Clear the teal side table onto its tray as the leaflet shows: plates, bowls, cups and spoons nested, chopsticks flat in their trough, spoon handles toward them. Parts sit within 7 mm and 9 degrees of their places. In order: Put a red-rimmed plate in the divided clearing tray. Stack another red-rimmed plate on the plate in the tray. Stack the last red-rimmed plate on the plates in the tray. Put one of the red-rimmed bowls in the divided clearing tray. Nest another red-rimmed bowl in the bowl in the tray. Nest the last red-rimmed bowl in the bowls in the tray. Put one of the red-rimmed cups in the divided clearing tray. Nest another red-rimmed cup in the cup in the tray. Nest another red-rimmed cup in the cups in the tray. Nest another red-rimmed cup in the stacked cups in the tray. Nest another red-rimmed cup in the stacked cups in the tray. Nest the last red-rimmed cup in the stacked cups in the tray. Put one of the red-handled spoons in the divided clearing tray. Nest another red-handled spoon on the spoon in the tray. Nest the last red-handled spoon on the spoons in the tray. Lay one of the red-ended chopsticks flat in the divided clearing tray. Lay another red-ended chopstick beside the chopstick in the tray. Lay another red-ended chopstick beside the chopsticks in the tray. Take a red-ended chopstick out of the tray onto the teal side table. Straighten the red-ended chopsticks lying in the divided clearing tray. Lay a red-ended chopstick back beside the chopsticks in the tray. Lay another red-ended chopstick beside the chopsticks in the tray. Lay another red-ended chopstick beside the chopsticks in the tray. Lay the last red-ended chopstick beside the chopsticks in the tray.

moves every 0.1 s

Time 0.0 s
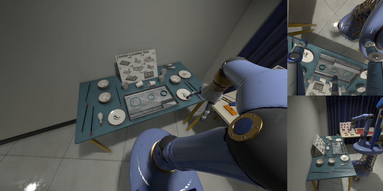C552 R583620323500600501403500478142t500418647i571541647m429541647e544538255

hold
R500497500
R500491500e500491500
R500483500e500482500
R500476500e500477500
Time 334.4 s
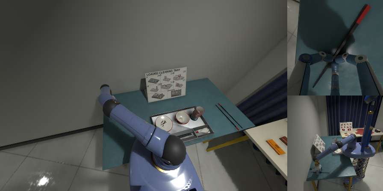C552 R426710380500600500600500508004t500487633i506505633m492505633e463615315

R500497500i500499498
R500495500
R500494500
R500495500
hold
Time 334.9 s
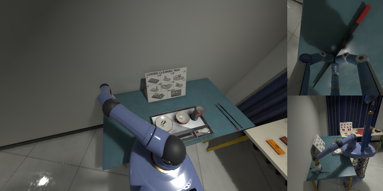C552 R426708380500600500600500508005t500487634i507505632m492505633e463613315

hold
hold
R502490498500498500500
R505480495500495500500
R510473488500485500500
R515472483499474499500e498463480
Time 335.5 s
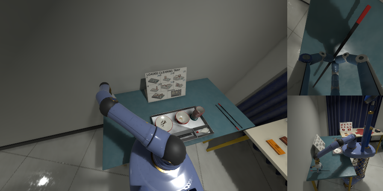C552 R428701378499600501598501518005t500487634i507505632m492505633e462605311

R519474477499468499500
R522478475499467499500
R524482473499467499500
R525485472500466499500
R525488470500466498500
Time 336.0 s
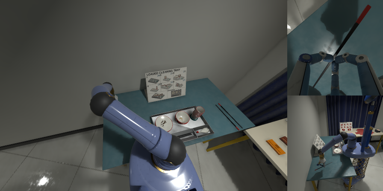C552 R440690365499600501571500570005t500487634i507505632m492505633e465582301

R525490470499466498500
R526492470499467499500
R526494470499467499500
R526495470499467499500e518474491
R526496470499467499500
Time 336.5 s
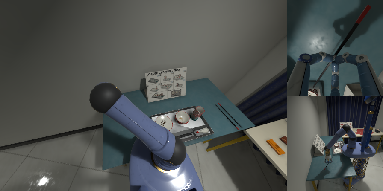C552 R453686349499600501518499598005t500487634i507505632m492505633e475565295

R526498470499467499500
R525500471499469499500
R520504477499481499500
R514507484499493499500
R507506491
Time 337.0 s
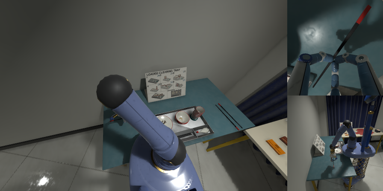C552 R464687336499600501476499597005t500487634i507505632m492505633e484557294

hold
hold
hold
B500499500
B498495500
B494490500
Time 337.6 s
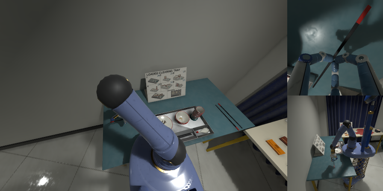C552 R465688335499600500477500597005t500487634i507505632m492505633e484557294

B491484500
B488479500
B485474500
B482470500
B480466501
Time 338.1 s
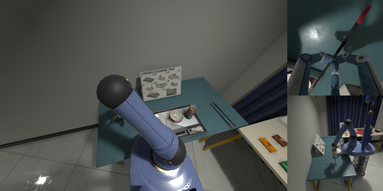C552 R465688335499600500477500597005t500487634i507505632m492505633e484557294

B478462501
B477458500
B475455500
B473454500
B472453500
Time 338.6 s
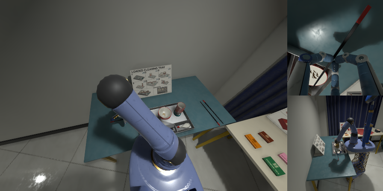C552 R465688335499600500477499597005t500487634i507505632m492505633e483557294

B472451501
B473451501
B472451500
B473453500
B474454500
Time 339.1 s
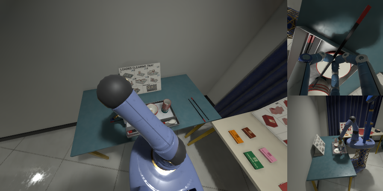C552 R465688335499600500477499597005t500487634i507505632m492505633e486557293

B475456500
B477459501
B479463501
B481467500
B483472500
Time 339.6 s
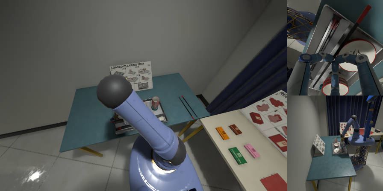C552 R465688335499600500477499597005t500487634i507505632m492505633e483557294

B486476500
B489481500
B492486500
B495492500
hold
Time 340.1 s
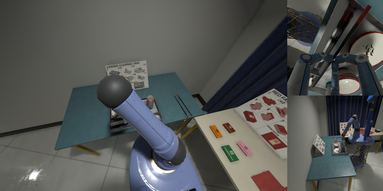C552 R465688335499600500477499597005t500487634i507505632m492505633e483557294

hold
R499511499
R499521497
R498527498
R499527499
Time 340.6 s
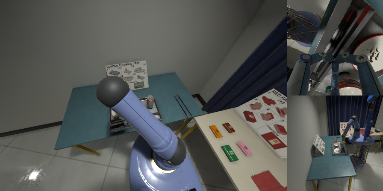C552 R464695334500600500477500597005t500487634i507505632m492505633e480562298

R500524499
R500517499
R500509500
hold
hold
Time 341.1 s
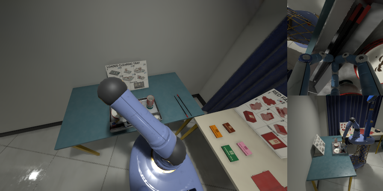C552 R464703334499600500477500597004t500487634i507505632m492505632e478567303

hold
R501500500
R502500500
hold
hold
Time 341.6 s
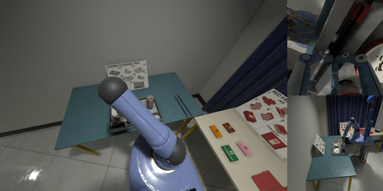C552 R465703334499600500477499597004t500487634i507505632m492505632e478566303

Rt500501500i500499500m501500500
Rt500499500i501500500m499500500
Rt500498500i501501500m499501500
Rt500497500i502501500m498501500
Rt500498500i504503500m496502500
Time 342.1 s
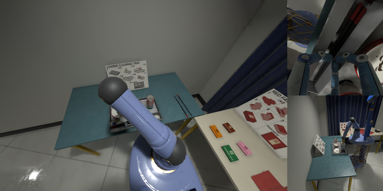C552 R465703334499600500477499597008t500484634i508505632m491505632e478567303

Rm496502500
Ri503502500m496502500
Ri503502500
Rt500501500m498502501
Ri502501501
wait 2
R501491501m500502501
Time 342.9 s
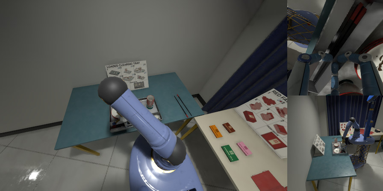C552 R465703334499600501477499597013t500485634i512507632m487507632e478566303

R506481503t500497499i504503501m497503500
R521475507t500493499i506504500m494504500
R537475512t500494499i505503500m495502500
R549479517t500497500
R556484519
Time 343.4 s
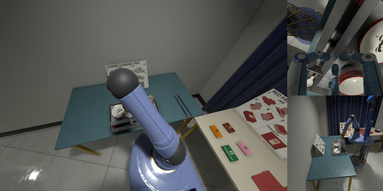C552 R478692339499600501477499597026t500479633i518511633m482511633e490557303

R560488519
R561490518e532491514
R562492518
R562494517499499499500
R562495516499493499500
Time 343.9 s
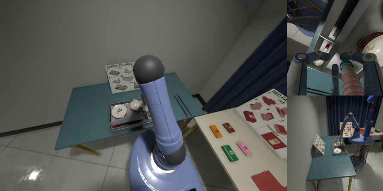C552 R511687349499600501476499597026t500479633i518511633m482510633e509552312

R561496515500486499500
R562497515500479499500
R563498514500473499500
R563499513499469499500e539505512
R563500511499468499500e539506510
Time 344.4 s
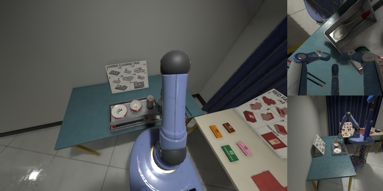C552 R544685357499600500439499579026t500479633i518511633m482510633e530553319

R563501511500468500500e541508509
R563502510500468500500
R563503509500468499500
R563505508500468499500
R563507507500467500500
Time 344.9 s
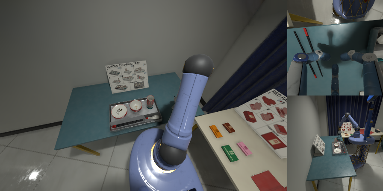C552 R578687363499600499405499532026t500479633i518511633m482510633e554558322

R563509506500468500500
R560511505501469499500
R555514504501471499500
R540517502501477500500
R525516501501484500500
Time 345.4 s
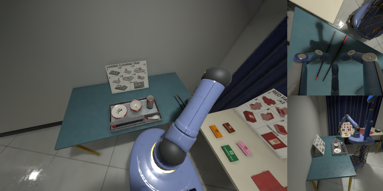C552 R606692365499600499401499483026t500479633i518511633m482510633e576570322

R510510501501492499500
R502503501
hold
hold
hold
